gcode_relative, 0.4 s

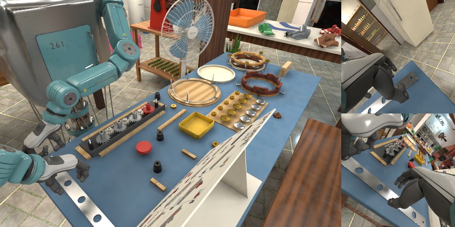R 447 -254 43, 0 0 -100, 4 100 0, 44, tips 15 17 125, 24 76 126, 7 76 126. L 297 -248 41, 0 0 -100, 4 100 0, 27, tips 16 -17 107, 16 -76 108, 6 -43 75. Base. Camera 883 -347 560, -50 62 -60, 77 63 1

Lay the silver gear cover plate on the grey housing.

T1 G91 G1 X-0.1 Y1.0 Z-5.9 A0.0 B0.0 C0.0 S44.3
T2 G91 G1 X0.2 Y-0.4 Z-6.5 A0.0 B0.0 C0.0 S27.3
